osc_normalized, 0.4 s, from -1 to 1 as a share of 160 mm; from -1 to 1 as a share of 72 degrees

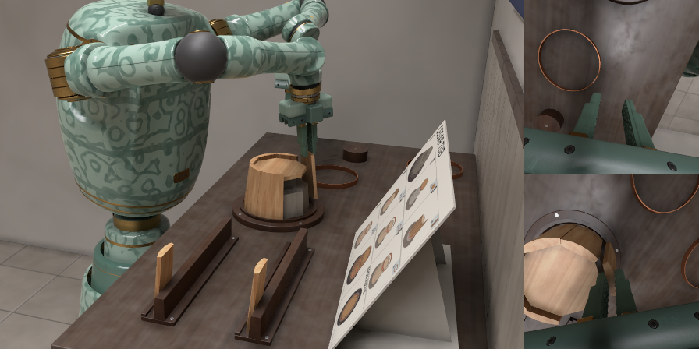R 462 74 139, 5 9 -99, 50 86 10, 11. L 338 247 157, -1 -1 -100, -96 -26 1, 30. Base. Camera 1056 -1100 586, -48 80 -36, 85 52 2

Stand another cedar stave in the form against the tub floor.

[-0.026, -0.043, -0.024, -0.012, 0.008, 0.000, 0.85, 0.000, 0.000, 0.000, 0.000, 0.000, 0.000, 0.45, 0.000, 0.000, 0.000]
